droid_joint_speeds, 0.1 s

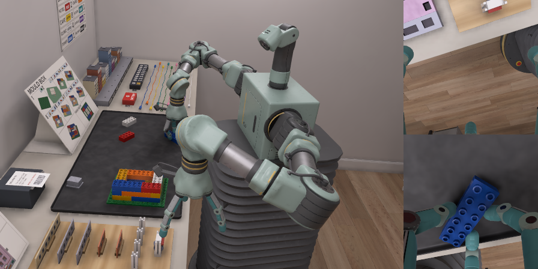R joints 104 73 -116 140 -125 94 5, 310 -320 27, 0 0 -100, -84 -54 0, 36, tips 0 -28 147, 20 15 145, -21 14 145. L joints 112 74 -89 110 -129 138 -104, 387 419 207, 0 0 -100, 0 -100 0, 142, tips 0 82 147, 71 -41 147, -71 -41 147. Torso joints 257. Base. Camera 556 1134 843, -21 -85 -48, -98 20 8

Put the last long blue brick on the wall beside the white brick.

[0.00, 0.00, 0.00, 0.00, 0.00, 0.00, 0.00, 0.85, 0.000, 0.000, 0.000, 0.000, 0.000, 0.000, 0.000, 0.000, 0.000, 0.00, 0.00, 0.00, 0.00, 0.00, 0.00, 0.00, 0.00, 0.000, 0.000, 0.000, 0.000, 0.000, 0.000, 0.000, 0.000, 0.000, 0.000, 0.000, 0.000, 0.00]
